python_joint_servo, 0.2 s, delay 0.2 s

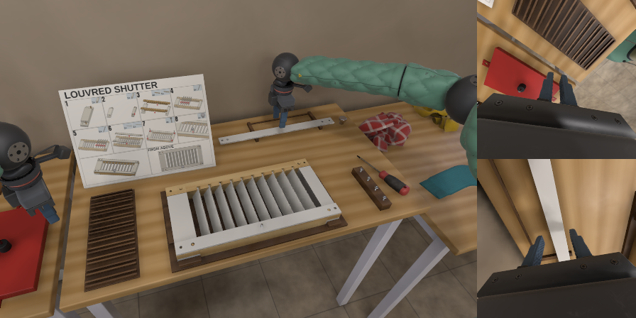R joints 99 33 -106 75 -80 81 131, 949 -211 65, 0 0 -100, -100 1 0, 50. L joints 127 75 -123 115 99 -89 150, 648 481 162, 0 0 -100, -92 -38 0, 14. Torso joints 598. Base. Camera 139 193 736, 68 -21 -70, -29 -96 1
right.servo_j([1.725, 0.577, -1.846, 1.317, -1.399, 1.410, 2.288])
right.gripper.move(0.050)
left.servo_j([2.225, 1.305, -2.142, 2.014, 1.735, -1.552, 2.624])
left.gripper.move(0.014)
torso.move(0.598)
base.move(0.000, 0.000, 0.000)

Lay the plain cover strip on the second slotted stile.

right.servo_j([1.708, 0.577, -1.850, 1.315, -1.410, 1.394, 2.286])
left.servo_j([2.224, 1.304, -2.142, 2.013, 1.736, -1.551, 2.624])
